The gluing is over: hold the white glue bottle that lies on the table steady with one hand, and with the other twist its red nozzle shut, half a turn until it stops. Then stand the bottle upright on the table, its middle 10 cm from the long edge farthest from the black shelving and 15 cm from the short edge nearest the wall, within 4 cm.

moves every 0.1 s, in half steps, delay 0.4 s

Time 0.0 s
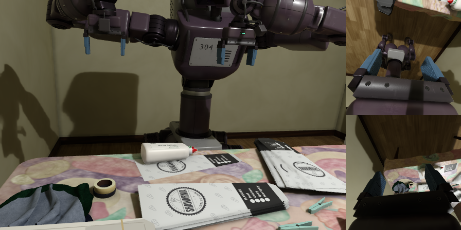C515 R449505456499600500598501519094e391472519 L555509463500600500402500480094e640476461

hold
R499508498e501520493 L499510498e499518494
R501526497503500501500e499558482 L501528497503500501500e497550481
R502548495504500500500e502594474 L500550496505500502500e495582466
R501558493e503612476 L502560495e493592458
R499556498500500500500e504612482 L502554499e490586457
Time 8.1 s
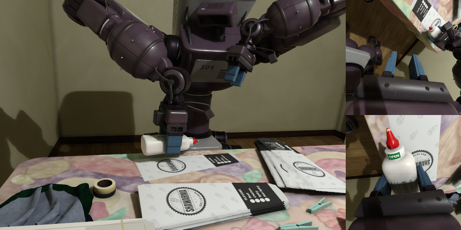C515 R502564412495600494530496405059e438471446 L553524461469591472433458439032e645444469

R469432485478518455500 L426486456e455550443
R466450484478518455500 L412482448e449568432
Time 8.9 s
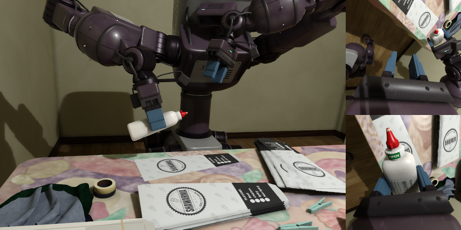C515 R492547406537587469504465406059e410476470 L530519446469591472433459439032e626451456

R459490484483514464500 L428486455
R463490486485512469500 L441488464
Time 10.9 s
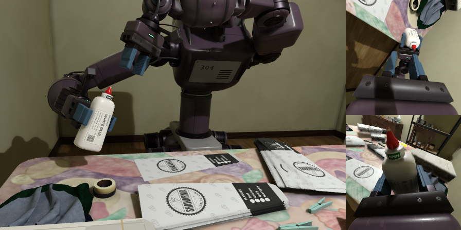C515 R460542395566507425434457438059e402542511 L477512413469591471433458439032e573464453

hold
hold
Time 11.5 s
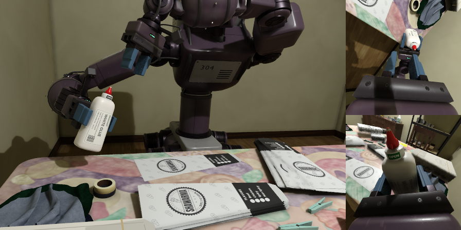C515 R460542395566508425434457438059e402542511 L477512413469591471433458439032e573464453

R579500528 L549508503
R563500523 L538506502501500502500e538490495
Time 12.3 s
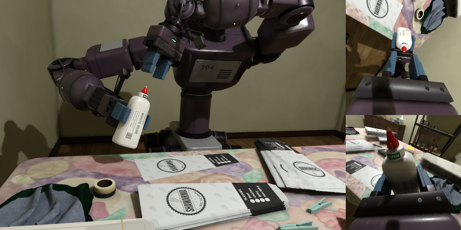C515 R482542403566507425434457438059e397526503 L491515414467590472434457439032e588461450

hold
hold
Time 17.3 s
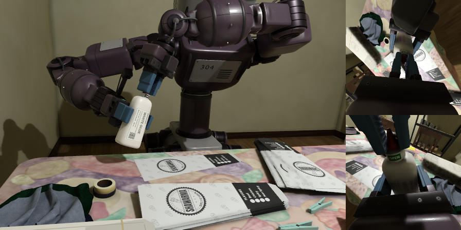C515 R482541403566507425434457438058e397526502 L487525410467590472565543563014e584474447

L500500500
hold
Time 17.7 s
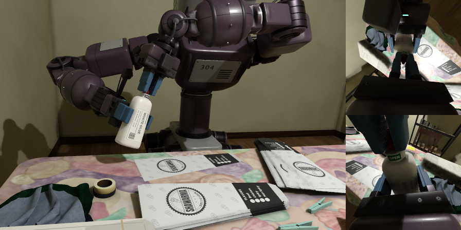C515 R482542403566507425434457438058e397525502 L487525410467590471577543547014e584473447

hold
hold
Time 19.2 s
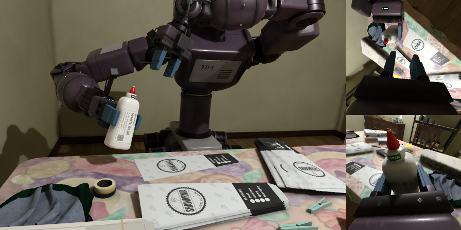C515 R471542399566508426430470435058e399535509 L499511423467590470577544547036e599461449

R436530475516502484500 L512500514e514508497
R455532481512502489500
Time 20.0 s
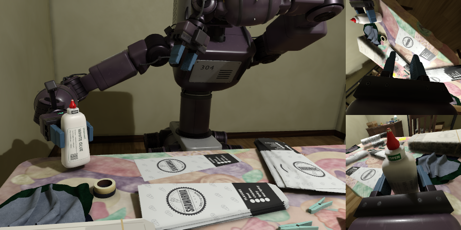C515 R447551390567511426426499433058e403545509 L508510432467590471577543547036e609459450

hold
R500500500
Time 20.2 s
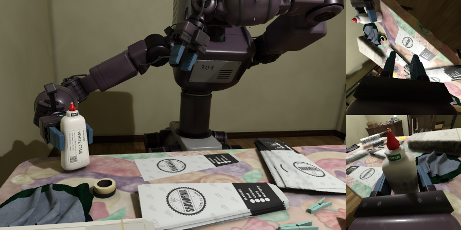C515 R447552390567511426426499433058e404546509 L508510432467590471577543547036e609459450

R500502500
R500506500
R500508500
R500510500
R500508500
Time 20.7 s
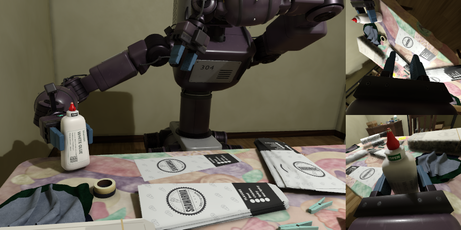C515 R447552390567511426426499433058e404546509 L508510432467590471577543547036e608459450

R500508500
R500508500
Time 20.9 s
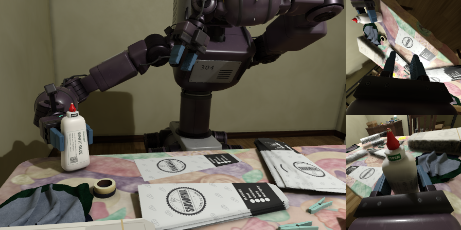C515 R447553390567511426426499433058e404547509 L508510432467590471577543547036e608459450

R500500500
hold
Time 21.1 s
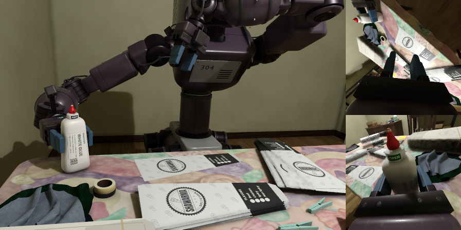C515 R447554390567511426426499433058e404547509 L508510432467590471577543547036e608459450

hold
hold
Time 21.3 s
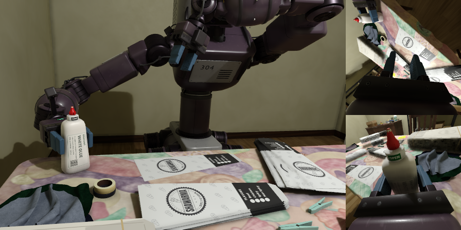C515 R447555390567511426426499433058e405548509 L508510432467590471577543547036e608459450

hold
hold
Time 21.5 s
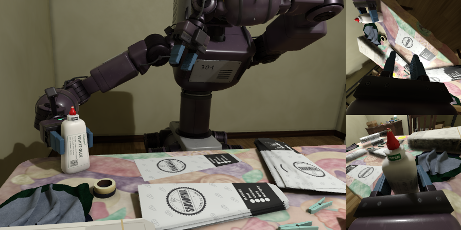C515 R447555390567511426426499433058e405548509 L508510432467590471577543547036e609459450

R500500500500500500522
hold
R500500500502500499500
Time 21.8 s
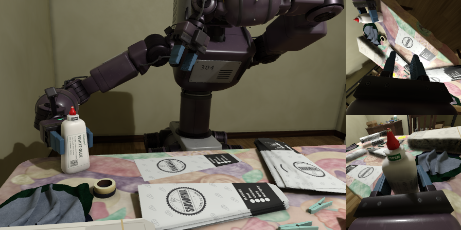C515 R447555390567511426426499433058e405548509 L508510432467590471577543547036e608459450

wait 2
R491498509
R480494522500500500514
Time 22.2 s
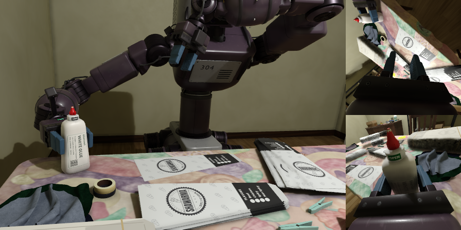C515 R447555390567511426426499433070e405548509 L508510432467590471577543547036e608459450

R465488540
R454480553
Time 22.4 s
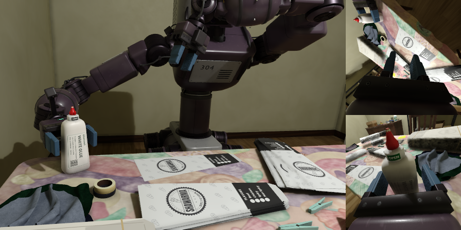C515 R447555390567511426426500433080e404547509 L508510432467590471577543547036e608459450

R447470557
R448458556
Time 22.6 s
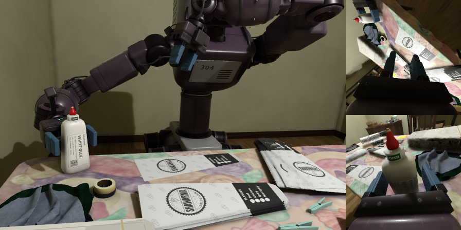C515 R446554391567511426426500433087e404547512 L508510432467590471577543547036e608459450

R458450548
R466450537
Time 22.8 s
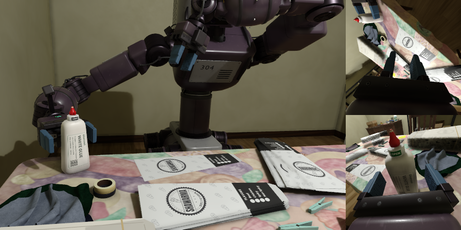C515 R442553396567511426426500433094e403546517 L508510432467590471577543547036e609459450

R477458524
R485470515
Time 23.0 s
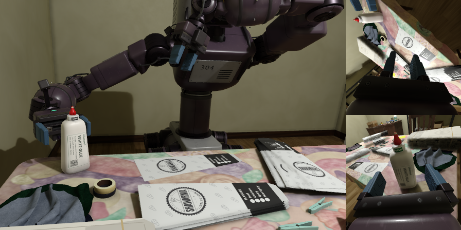C515 R436549402567511426426500433094e402544523 L508510432467590471577543547036e609459450

R493482508
R497490504
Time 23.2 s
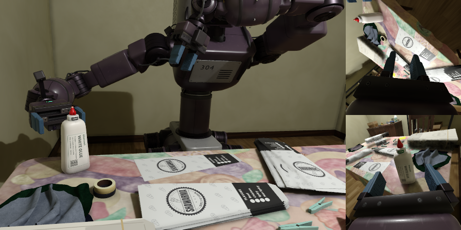C515 R432544406567511426426500433094e401541527 L508510432467590471577543547036e609459450

hold
hold
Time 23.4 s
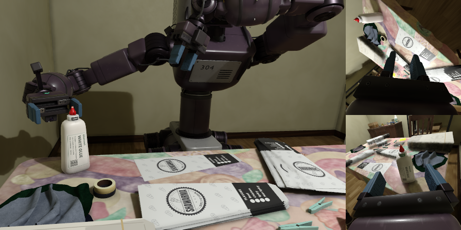C515 R430540409567511426426500433094e400539529 L508510432467590471577543547036e608459450

hold
hold
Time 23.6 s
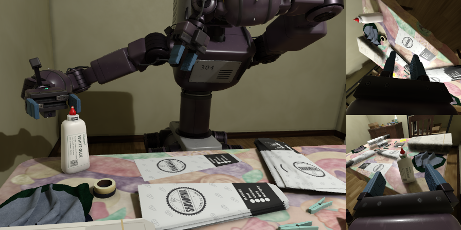C515 R429538409567511426426500433094e400538529 L508510432467590471577543547036e608459450

hold
hold
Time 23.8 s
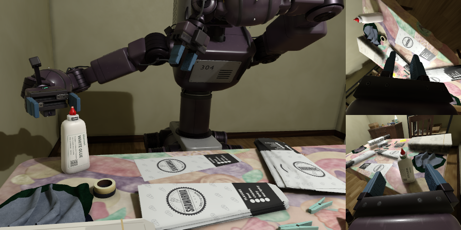C515 R429538409567511426426500433094e400538529 L508510432467590471577543547036e608459450

hold
hold
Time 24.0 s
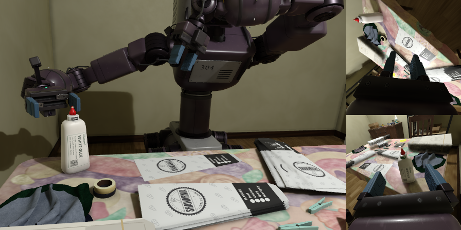C515 R429538409567511426426500433094e400538529 L508510432467590471577543547036e608459450

hold
hold
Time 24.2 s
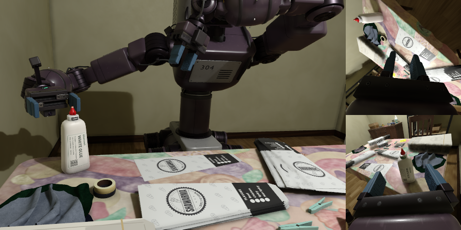C515 R429538409567511426426500433094e400538529 L508510432467590471577543547036e608459450

hold
hold
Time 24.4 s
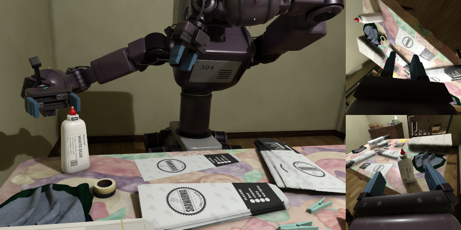C515 R429538409567511426426500433094e400538529 L508510432467590471577543547036e608459450

hold
hold
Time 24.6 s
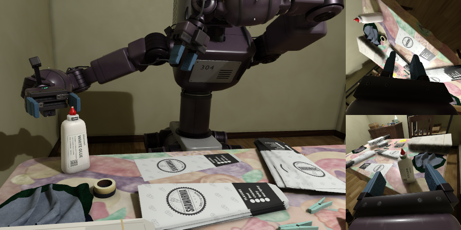C515 R429538409567511426426500433094e400538529 L508510432467590471577543547036e608459450

hold
hold
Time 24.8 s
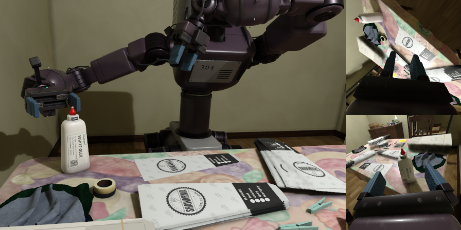C515 R429538409567511426426500433094e400538529 L508510432467590471577543547036e608459450

hold
hold
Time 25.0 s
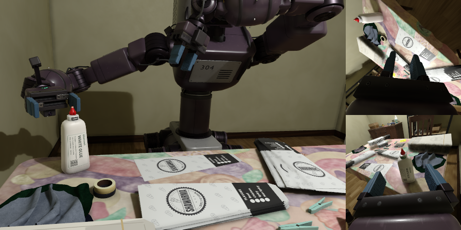C515 R429538409567511426426500433094e400538529 L508510432467590471577543547036e608459450

done
